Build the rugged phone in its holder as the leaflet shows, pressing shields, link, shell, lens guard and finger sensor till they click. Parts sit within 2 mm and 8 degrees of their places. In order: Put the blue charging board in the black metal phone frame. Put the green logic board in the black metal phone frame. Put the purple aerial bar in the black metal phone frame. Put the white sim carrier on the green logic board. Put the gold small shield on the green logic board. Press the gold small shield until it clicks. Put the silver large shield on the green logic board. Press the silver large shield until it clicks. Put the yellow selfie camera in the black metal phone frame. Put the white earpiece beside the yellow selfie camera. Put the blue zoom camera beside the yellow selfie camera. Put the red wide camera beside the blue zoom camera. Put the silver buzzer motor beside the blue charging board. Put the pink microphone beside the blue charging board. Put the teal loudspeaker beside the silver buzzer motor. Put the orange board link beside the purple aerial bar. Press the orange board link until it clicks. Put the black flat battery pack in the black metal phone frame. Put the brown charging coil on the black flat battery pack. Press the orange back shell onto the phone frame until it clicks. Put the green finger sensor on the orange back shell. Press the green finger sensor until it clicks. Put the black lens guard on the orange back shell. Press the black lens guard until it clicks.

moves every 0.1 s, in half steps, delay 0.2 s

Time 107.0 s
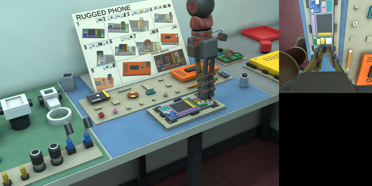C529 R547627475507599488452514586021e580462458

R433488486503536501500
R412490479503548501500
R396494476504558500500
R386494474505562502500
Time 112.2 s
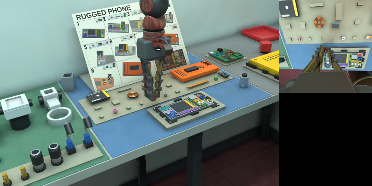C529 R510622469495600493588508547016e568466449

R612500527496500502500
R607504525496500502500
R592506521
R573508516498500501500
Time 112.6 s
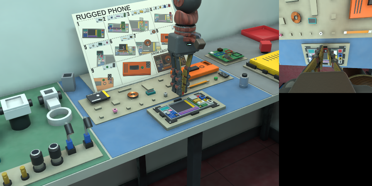C529 R532623475493599490588511547016e580461455

R546510510
R526512504
hold
R504500498
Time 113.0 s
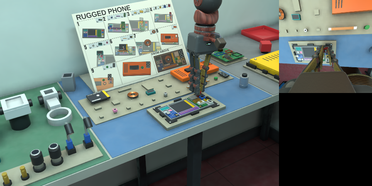C529 R543625477492599489588512547016e584461459

hold
hold
R502500499
R502502499
R502502499498500501500
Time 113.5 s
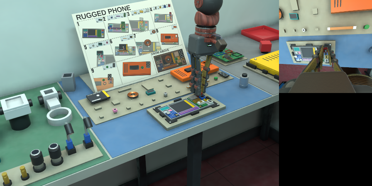C529 R543626477492599490588512547016e584461459

R502500499
R504500498
R504502498
R503500501503500501500
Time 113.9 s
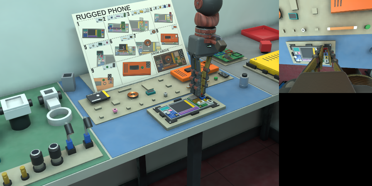C529 R543627477492599489588512547016e584462460

R503498501503500503500
R503498501506500504500
R504498498506500504500
R504498498505500502500
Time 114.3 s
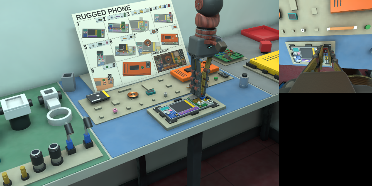C529 R543627478491599490587513547016e584462459

hold
R504498498
hold
hold
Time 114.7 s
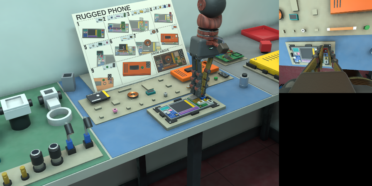C529 R543627478490599493587512547016e584462458

R504498498500500500505
hold
hold
hold
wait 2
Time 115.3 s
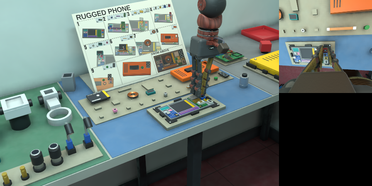C529 R544627478490599493587512547021e584462459

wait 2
R502490499
R500484500
R486480504502504499500
R472482506503508497500
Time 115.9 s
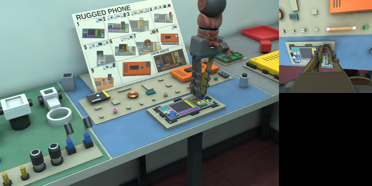C529 R543626478490599493587512547021e585461458

R448486512504514494500
R429490518503518492500
R416494522505520491500
R414498522505522491500
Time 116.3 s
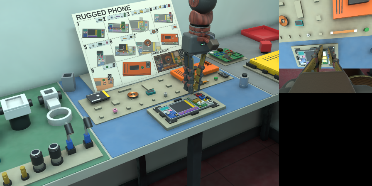C529 R534624480493600496591508540021e579461457

R426500519505520491500
R441502515504516494500
R465504509503510497500
R482506504500506500500
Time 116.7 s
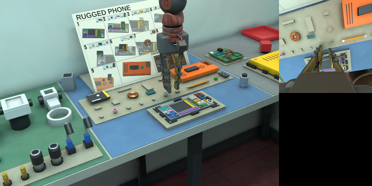C529 R518625484500600499596500527021e570467456

R496504500
R500500500
hold
hold
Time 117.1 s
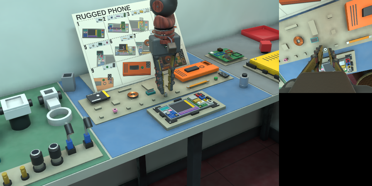C529 R516626485500600499597500525021e568470457

R502502499
R502508499502500499500
R502512499
R502510499
R502506499
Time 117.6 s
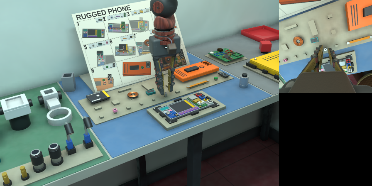C529 R516628485501600500597499525021e567471457

R504502498
hold
hold
hold
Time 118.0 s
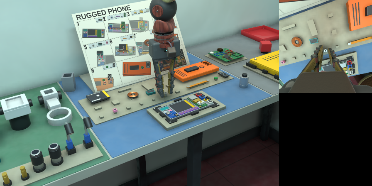C529 R516629485501600500597499525021e567472457

R502496499500500500489
hold
hold
hold
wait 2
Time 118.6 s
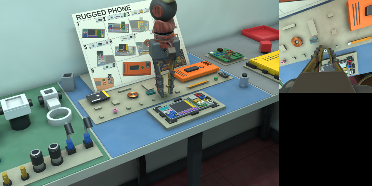C529 R515629485501600500597499525015e567472457

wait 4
R504490498
R504482494
R501474478
R498474460499500498500
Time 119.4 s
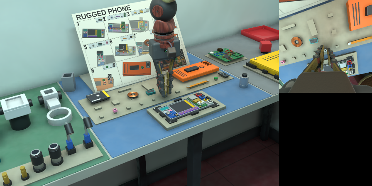C529 R516629485501600500597499525011e567471457

R497480438498500495500
R496488421497500493500
R496492412499500492500
R495494413499500494500
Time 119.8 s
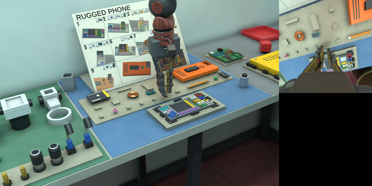C529 R515625476503600499597497525011e566468450

R498498425498500495500
R498502440
R500506461497500497500
R501506478
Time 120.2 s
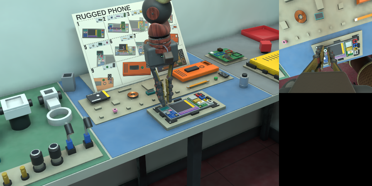C529 R514625459508600499597493525011e563467441

R501504493
hold
Re484498503
hold
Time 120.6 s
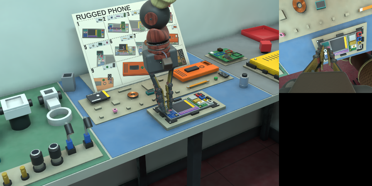C529 R513626455509600498596492525011e562468440

hold
hold
R502498499
R504500498
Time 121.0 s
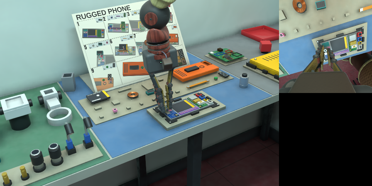C529 R513626456509600498596492525011e562468441

R504502498
hold
R502500499
R502500499501498502500
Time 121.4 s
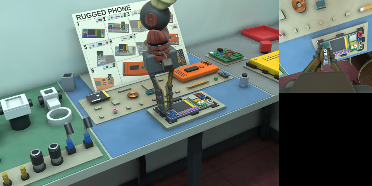C529 R514627455509600497596492525011e561468441

R502500499502500504500
R502498499502500505500
R504500498504500509500
R505500498506500513500
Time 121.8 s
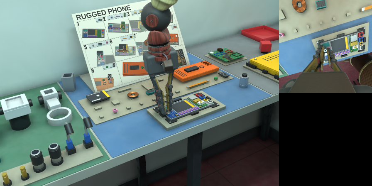C529 R513628456507600498597494525011e562468441

R505500498
hold
hold
R502498499498500501507
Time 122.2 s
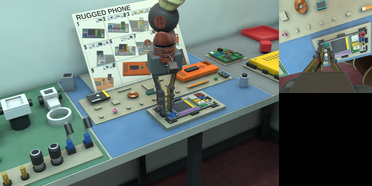C529 R514628455501600501597499525011e563467440

hold
R502498499
hold
hold
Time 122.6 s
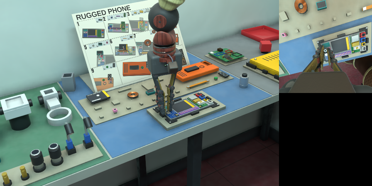C529 R513628455501600500597500525017e563467440

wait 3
R504490498
R502482499
R487478501501498502500
R469480505500494500500
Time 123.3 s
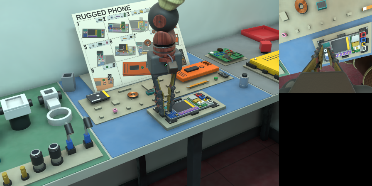C529 R514627455501600500597499525018e564466440

R445486509500490500500
R427490512500488500500
R411494515500484500500
R401494517500482500500
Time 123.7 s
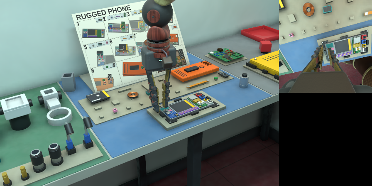C529 R506625457501600500596499530018e561468440

R400496515500482500500
R406496515501484502500
R420498511499486503500
R437502510499488503500
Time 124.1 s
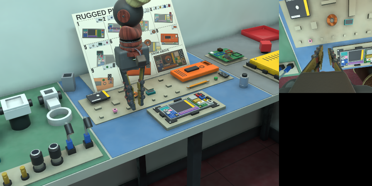C529 R486625460502600500591499541018e553478441

R459504507
R480504504501496502500
R494502501
hold
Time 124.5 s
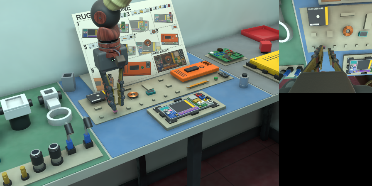C529 R474626462501600499588499547018e549485441

hold
hold
R504502498
R502508499
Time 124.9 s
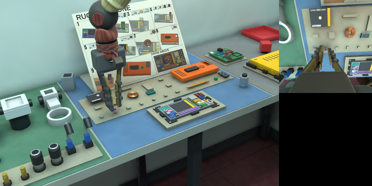C529 R473626462501600499588500547018e549486441

R502510499
R502508499501500502500
R504504498
hold
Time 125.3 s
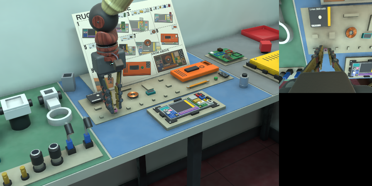C529 R473629462501600499588500547018e548487442

R502496499
hold
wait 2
R504496498500500500492
hold
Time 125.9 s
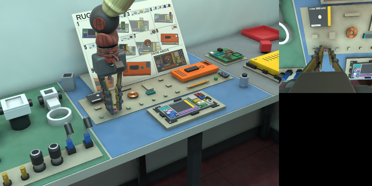C529 R473629462500600500588500547018e548488442

hold
hold
hold
hold
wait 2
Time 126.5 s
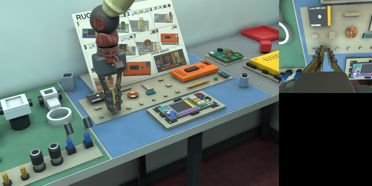C529 R473629462500600500588500547012e548488442

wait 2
R504488500
R508478499
R525472498499500503500
R548472494497500503500
R576476493493500505500
R592482490492500506500
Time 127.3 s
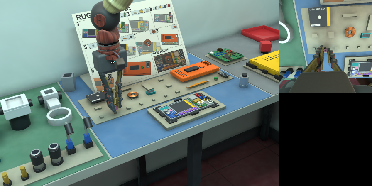C529 R476626462500600499588501547012e551482442

R604490489490500507500
R608494488490500507500
R608496488490500507500
R604500489492500506500
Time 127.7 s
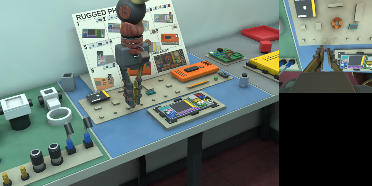C529 R494623460494600493588508547012e561470444

R590502491493500505500
R573506492495500502500
R545508493496500502500
R524510496
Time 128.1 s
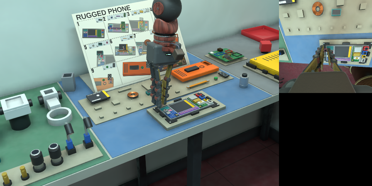C529 R513624458490599488587515546012e570464447

R508506499
hold
hold
hold
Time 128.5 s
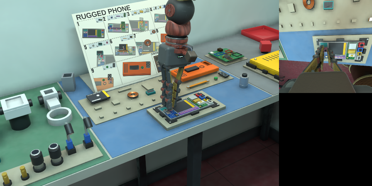C529 R518626458489599487587516546012e570465447

R504498498497500499500
hold
R502502499
hold
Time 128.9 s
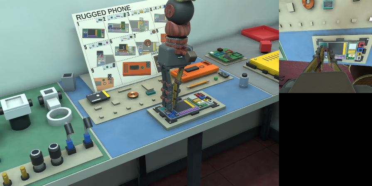C529 R518627458490598486587516546012e570465448

R501500497
R502500499
R504500498501500502500
R504498500503500503500
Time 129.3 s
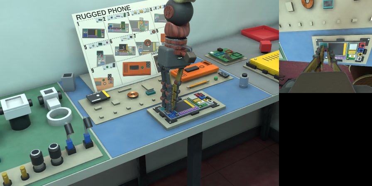C529 R518627458490598486587516546012e570466448

R504498500506500504500
R504498498509500505500
hold
hold
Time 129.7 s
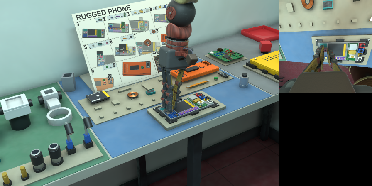C529 R518628458488599489587516546012e570465447

hold
R503498501501500502505
hold
hold
